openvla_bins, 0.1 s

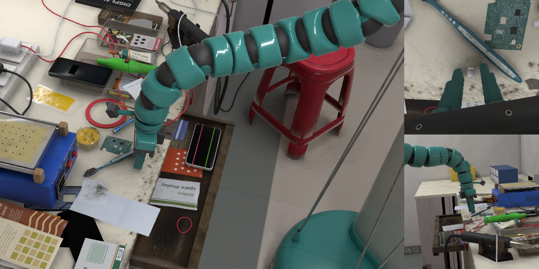R -155 60 1478, -24 68 70, -4 -72 69, 25. Camera 1139, 11 -69 -72

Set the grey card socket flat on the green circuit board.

128 128 128 127 134 131 64
